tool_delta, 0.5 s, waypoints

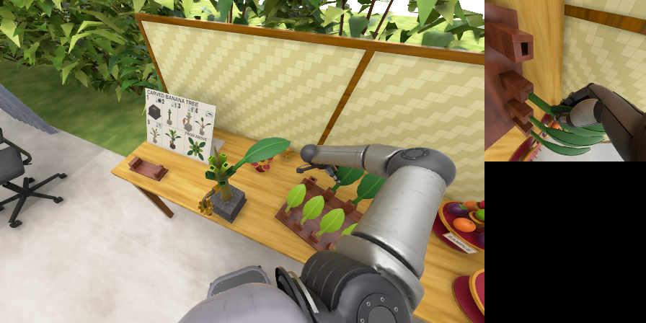R 401 575 354, 55 56 -62, 65 18 74, 3, tips 13 31 106, 18 47 106, 3 46 106, -10 46 103. Base. Camera 743, 0 79 62, 100 0 0

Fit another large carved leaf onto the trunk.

R466494476500500500497t501510497i500498500m500497499r500499500 B500501500
